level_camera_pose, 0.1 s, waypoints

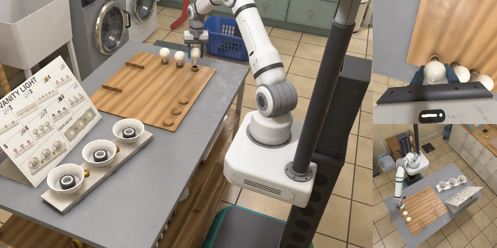R 60 923 1613, 0 100 0, -100 0 -7, 49. Base. Camera 1015, 1 64 77, 100 -2 0
R515731653500600500400500493049 B500500500

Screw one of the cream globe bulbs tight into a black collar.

R515718653500600500400500494041
